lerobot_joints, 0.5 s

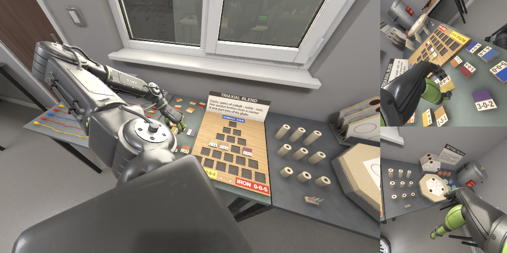R joints 129 40 -84 101 -87 97 -119, 446 -145 479, 0 0 -100, 100 0 0, 96, tips 15 -12 123, 21 106 124, 4 106 125, -13 107 122, -28 104 102. L joints 61 118 -102 104 -33 46 75, 190 502 66, 2 0 -100, -62 79 -2, 37, tips 15 -20 124, 23 -72 125, 6 -72 125, -10 -41 58, -21 -40 53. Torso joints 390. Base. Head 63 49. Camera 56 71 596, 30 58 -75, 89 -46 0
{"right_j1.pos": 129.0, "right_j2.pos": 39.8, "right_j3.pos": -84.1, "right_j4.pos": 100.8, "right_j5.pos": -87.1, "right_j6.pos": 96.8, "right_j7.pos": -118.7, "right_grip.pos": 100, "right_thumb_x.pos": 15.0, "right_thumb_y.pos": -12.1, "right_thumb_z.pos": 123.1, "right_index_x.pos": 21.1, "right_index_y.pos": 105.6, "right_index_z.pos": 124.2, "right_middle_x.pos": 4.0, "right_middle_y.pos": 106.3, "right_middle_z.pos": 125.3, "right_ring_x.pos": -12.5, "right_ring_y.pos": 106.7, "right_ring_z.pos": 121.6, "right_little_x.pos": -28.1, "right_little_y.pos": 104.4, "right_little_z.pos": 102.2, "left_j1.pos": 60.5, "left_j2.pos": 117.8, "left_j3.pos": -102.2, "left_j4.pos": 104.5, "left_j5.pos": -33.2, "left_j6.pos": 46.5, "left_j7.pos": 75.3, "left_grip.pos": 38, "left_thumb_x.pos": 15.3, "left_thumb_y.pos": -20.4, "left_thumb_z.pos": 124.2, "left_index_x.pos": 23.3, "left_index_y.pos": -72.5, "left_index_z.pos": 125.1, "left_middle_x.pos": 6.4, "left_middle_y.pos": -72.1, "left_middle_z.pos": 125.5, "left_ring_x.pos": -9.7, "left_ring_y.pos": -41.3, "left_ring_z.pos": 57.6, "left_little_x.pos": -21.2, "left_little_y.pos": -39.9, "left_little_z.pos": 52.5, "t1.pos": 389.8, "forward.pos": 0.0, "left.pos": 0.0, "turn_left.pos": 0.0, "pan.pos": 62.5, "tilt.pos": 48.7}

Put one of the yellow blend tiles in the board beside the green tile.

{"right_j1.pos": 129.0, "right_j2.pos": 39.8, "right_j3.pos": -84.1, "right_j4.pos": 100.8, "right_j5.pos": -87.0, "right_j6.pos": 96.8, "right_j7.pos": -118.7, "right_grip.pos": 100, "right_thumb_x.pos": 14.9, "right_thumb_y.pos": -12.0, "right_thumb_z.pos": 123.1, "right_index_x.pos": 21.1, "right_index_y.pos": 105.6, "right_index_z.pos": 124.3, "right_middle_x.pos": 3.9, "right_middle_y.pos": 106.3, "right_middle_z.pos": 125.3, "right_ring_x.pos": -12.6, "right_ring_y.pos": 106.7, "right_ring_z.pos": 121.6, "right_little_x.pos": -28.2, "right_little_y.pos": 104.3, "right_little_z.pos": 102.2, "left_j1.pos": 55.6, "left_j2.pos": 97.5, "left_j3.pos": -84.6, "left_j4.pos": 107.2, "left_j5.pos": -52.7, "left_j6.pos": 67.2, "left_j7.pos": 71.5, "left_grip.pos": 23, "left_thumb_x.pos": 16.3, "left_thumb_y.pos": -38.1, "left_thumb_z.pos": 120.4, "left_index_x.pos": 22.4, "left_index_y.pos": -63.6, "left_index_z.pos": 123.3, "left_middle_x.pos": 6.1, "left_middle_y.pos": -62.3, "left_middle_z.pos": 122.5, "left_ring_x.pos": -10.7, "left_ring_y.pos": -42.5, "left_ring_z.pos": 55.9, "left_little_x.pos": -21.2, "left_little_y.pos": -40.8, "left_little_z.pos": 51.2, "t1.pos": 389.8, "forward.pos": 0.0, "left.pos": 0.0, "turn_left.pos": 0.0, "pan.pos": 62.3, "tilt.pos": 48.7}
